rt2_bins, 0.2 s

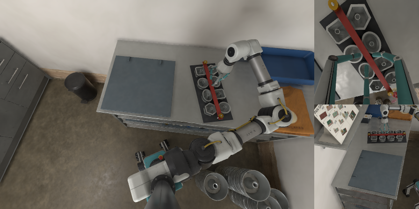R 413 -581 98, 0 1 -100, -97 -22 0, 43, tips 0 -27 200, 25 13 200, -24 14 200. Base. Camera 115 -34 913, 33 -13 -93, -38 -92 -1

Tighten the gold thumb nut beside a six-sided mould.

0 157 120 128 127 129 197 193 128 128 128 128 128 128 128 128 128 128 128 128
